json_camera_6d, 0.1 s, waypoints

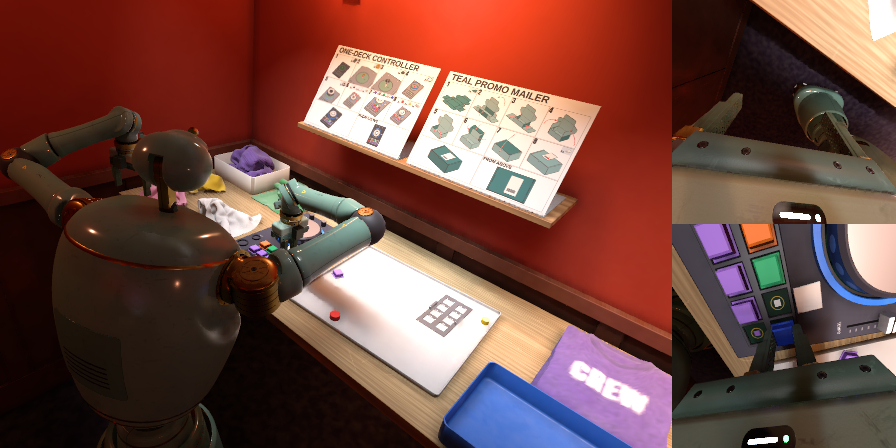R -150 93 1340, -12 86 49, 68 -29 67, 25. L -639 -116 1343, -12 86 49, 90 30 -31, 110. Base. Camera 826, 11 -86 -49
{"right": {"position": [-0.150, 0.093, 1.340], "rotation": [-0.724, -0.411, 0.554, 0.680, -0.290, 0.673], "gripper": 0.025}, "left": {"position": [-0.639, -0.116, 1.343], "rotation": [0.417, -0.405, 0.814, 0.902, 0.299, -0.313], "gripper": 0.110}, "base": [0.000, 0.000, 0.000]}

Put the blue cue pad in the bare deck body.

{"right": {"position": [-0.150, 0.095, 1.340], "rotation": [-0.722, -0.411, 0.556, 0.682, -0.291, 0.671], "gripper": 0.000}, "left": {"position": [-0.639, -0.116, 1.342], "rotation": [0.417, -0.407, 0.813, 0.902, 0.293, -0.316], "gripper": 0.110}, "base": [0.000, 0.000, -0.001]}
